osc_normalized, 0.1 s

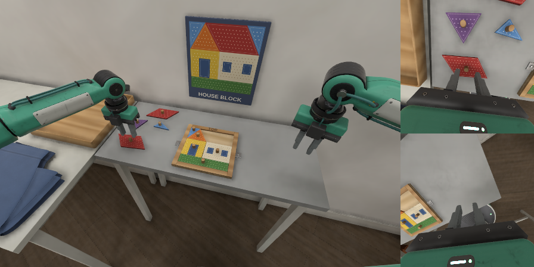R 462 -329 143, 0 1 -100, -60 -80 0, 27. L 644 237 53, 0 1 -100, -30 -95 -1, 36. Base. Camera 135 -6 556, 70 -4 -72, -6 -100 0

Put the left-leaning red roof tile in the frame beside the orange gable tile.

[-0.008, -0.016, 0.000, 0.000, 0.000, 0.000, 0.52, 0.000, 0.000, 0.000, 0.000, 0.000, 0.000, 0.34, 0.000, 0.000, 0.000]
